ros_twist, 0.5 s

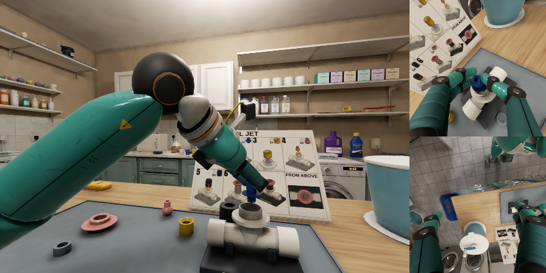R 320 -301 493, 1 0 -100, 0 100 0, 126, tips 0 -75 146, 12 74 147, -12 74 147. L 535 58 166, 68 -38 -62, -66 -68 -31, 9, tips 0 13 145, 12 -10 145, -12 -16 147. Base. Head 20 1. Camera 193 31 255, 94 34 -2, 34 -94 0

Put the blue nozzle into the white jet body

right_twist: {linear: {x: 0.000, y: 0.000, z: 0.000}, angular: {x: 0.00, y: 0.00, z: 0.00}}
right_gripper: {position: 0.126}
right_thumb: {thumb_x: 0.000, thumb_y: 0.000, thumb_z: 0.000}
right_index: {index_x: 0.000, index_y: 0.000, index_z: 0.000}
right_middle: {middle_x: 0.000, middle_y: 0.000, middle_z: 0.000}
left_twist: {linear: {x: -0.002, y: 0.001, z: -0.038}, angular: {x: 0.03, y: -0.01, z: 0.00}}
left_gripper: {position: 0.000}
left_thumb: {thumb_x: 0.000, thumb_y: 0.000, thumb_z: 0.000}
left_index: {index_x: 0.000, index_y: 0.000, index_z: 0.000}
left_middle: {middle_x: 0.000, middle_y: 0.000, middle_z: 0.000}
cmd_vel: {linear: {x: 0.000, y: 0.000}, angular: {z: 0.000}}
head: {pan: 0.00, tilt: 0.00}
